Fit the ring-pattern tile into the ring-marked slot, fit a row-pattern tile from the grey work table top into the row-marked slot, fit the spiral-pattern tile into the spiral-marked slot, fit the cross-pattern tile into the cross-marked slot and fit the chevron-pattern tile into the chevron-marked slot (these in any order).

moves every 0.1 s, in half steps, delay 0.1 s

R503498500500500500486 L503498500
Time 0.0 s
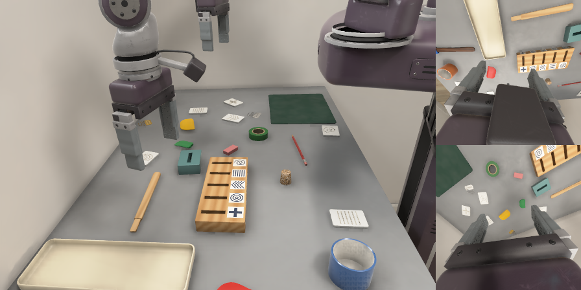C530 R496548470501600501459501409094e547444468 L468567364500600500542500591094e504450370

R503502508
R504510515500502503500
R509528538500508507500
R515550566501514512500
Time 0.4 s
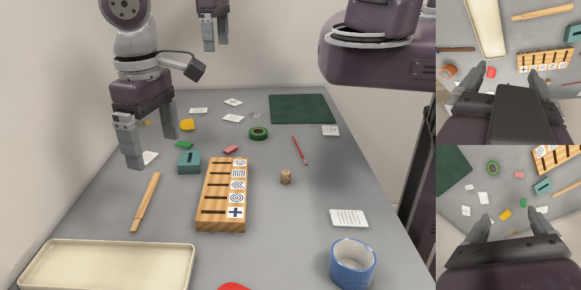C530 R496550472499600501458500409080e547444469 L468567363500600500542500591094e504450370

R519568591502520516500
R520580605503522518500
R520582613506522518500
R523584616508524517500
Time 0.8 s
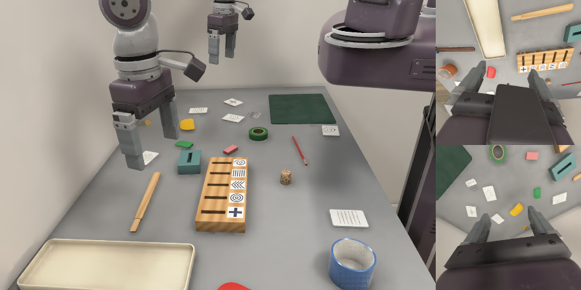C530 R499563488491600502448497415080e544449478 L469567364500600500542500591094e504450370

R524582617511524517500
R525582619511524517500
R527580618511522517500
R528580619512522516500e496574584 Le500500503
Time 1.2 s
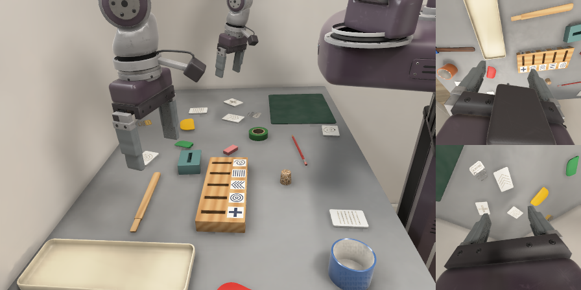C530 R504583515479597511433494426080e541461494 L468567364500600500542500591094e504450370

R530582615514520515500
R529584604514518509500
R525572576515512504500
R520554550514508499500
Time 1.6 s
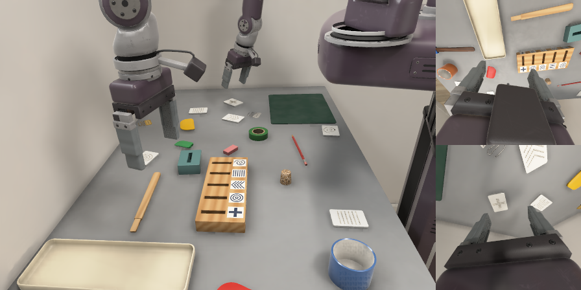C530 R509600537474594522424494435080e541478510 L469567364500600500542500591094e504450370

R515534526512504496500 L502498499
R507518512
R504506505
hold
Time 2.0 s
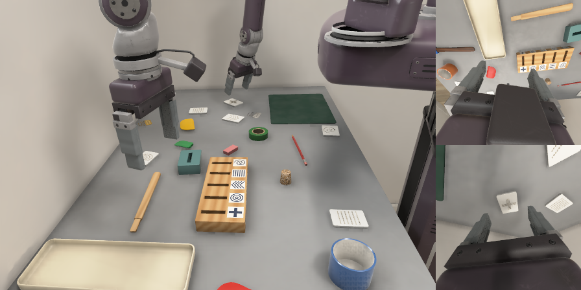C530 R511607542476593528423500436080e540487513 L469567364500600500542500591094e504450370

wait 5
R503498500
hold
hold
R502500499500500500482
R497514502
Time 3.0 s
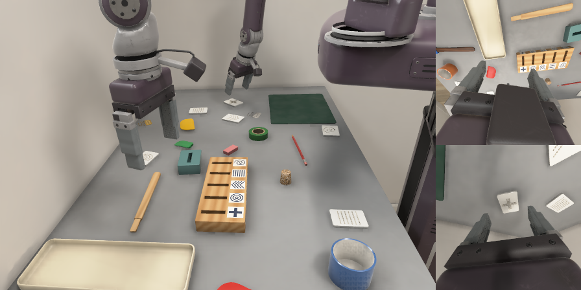C530 R511607542476593528423500436080e540487513 L469567364500600500542500591094e504450370

R494532505
R495550506
R496558505
R498546501
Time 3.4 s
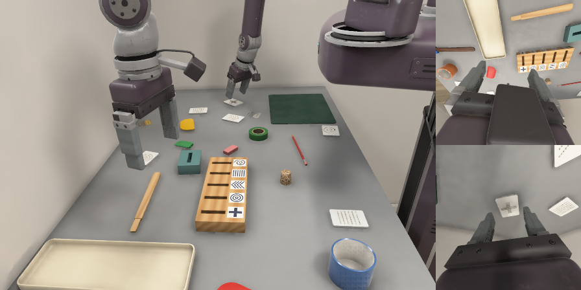C530 R510614543477593528423500436062e539493514 L469567364500600500542500591094e504450370

R500526500
R502508499
R502500499503498500460
R502498499502498499460
